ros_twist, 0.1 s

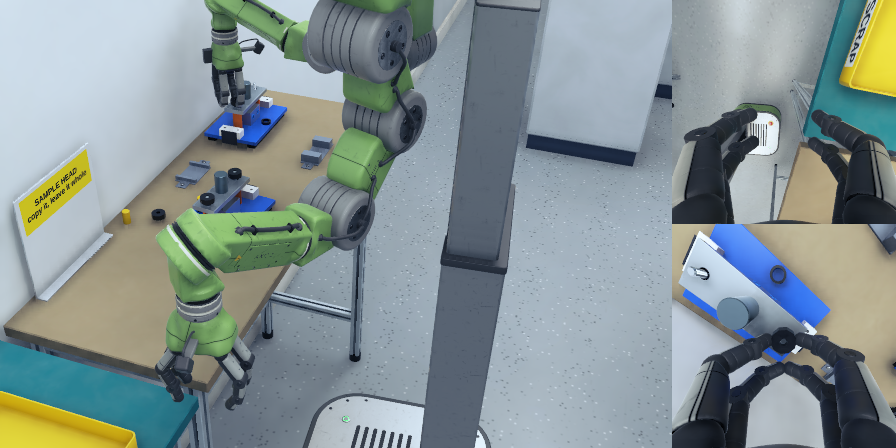R 506 -383 982, -1 0 -100, -58 82 0, 22, tips 19 -19 146, 18 19 146, -18 6 144, -18 -6 144. L 223 505 986, 0 0 -100, 100 6 0, 60, tips 18 38 147, 18 -38 147, -18 -38 147, -18 38 147. Base. Camera -123 1251 1836, 18 -80 -57, -97 -23 2

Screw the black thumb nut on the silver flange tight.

right_twist: {linear: {x: -0.002, y: -0.001, z: -0.004}, angular: {x: -0.02, y: -0.04, z: 0.00}}
right_gripper: {position: 0.008}
right_thumb: {thumb_x: -0.002, thumb_y: -0.027, thumb_z: 0.007}
right_index: {index_x: 0.000, index_y: 0.042, index_z: 0.011}
right_middle: {middle_x: 0.000, middle_y: 0.000, middle_z: 0.000}
right_ring: {ring_x: 0.000, ring_y: 0.000, ring_z: 0.000}
left_twist: {linear: {x: 0.000, y: 0.000, z: 0.000}, angular: {x: 0.00, y: 0.00, z: 0.00}}
left_gripper: {position: 0.060}
left_thumb: {thumb_x: 0.000, thumb_y: 0.000, thumb_z: 0.000}
left_index: {index_x: 0.000, index_y: 0.000, index_z: 0.000}
left_middle: {middle_x: 0.000, middle_y: 0.000, middle_z: 0.000}
left_ring: {ring_x: 0.000, ring_y: 0.000, ring_z: 0.000}
cmd_vel: {linear: {x: 0.000, y: 0.000}, angular: {z: 0.00}}
